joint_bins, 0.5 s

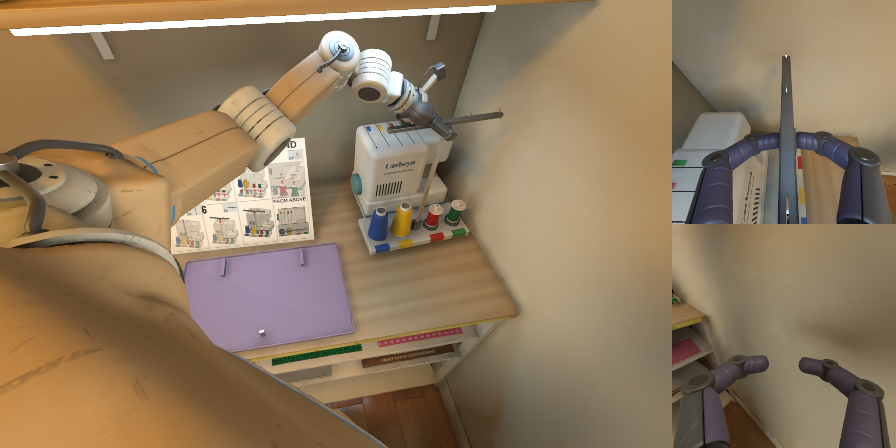R joints -39 -2 42 96 -42 20 92, 248 -422 130, 97 0 -26, 0 -100 0, 30, tips 0 -24 130, 0 23 130. L joints 67 27 -27 44 -58 -18 130, 684 275 362, 69 -43 -58, -53 -85 0, 11, tips 0 18 130, 0 -10 130. Torso joints 661. Base. Head 42 49. Camera 72 53 728, 49 45 -75, 67 -74 0

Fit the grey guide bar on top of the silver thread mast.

128 128 128 128 128 128 128 61 128 128 128 128 128 128 128 127 127 123 129 132 124 0 128 128 128 128 128 128 128 128 128 128 128 128
